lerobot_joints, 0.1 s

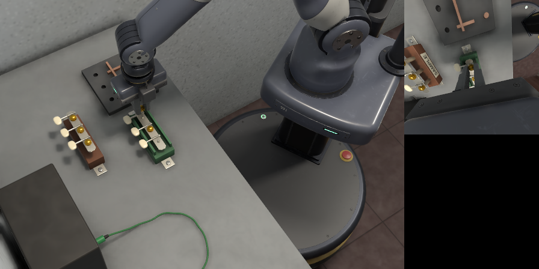R joints 47 41 96 0 43 72, 347 -313 76, 0 0 -100, -88 48 0, 13. Torso joints 534. Camera 904 104 1116, -46 -22 -86, -48 88 4
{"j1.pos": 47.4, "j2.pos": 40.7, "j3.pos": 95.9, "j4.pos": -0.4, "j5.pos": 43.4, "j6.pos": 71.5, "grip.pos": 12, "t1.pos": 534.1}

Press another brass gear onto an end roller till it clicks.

{"j1.pos": 46.0, "j2.pos": 41.8, "j3.pos": 95.7, "j4.pos": 0.0, "j5.pos": 42.4, "j6.pos": 72.6, "grip.pos": 0, "t1.pos": 534.1}
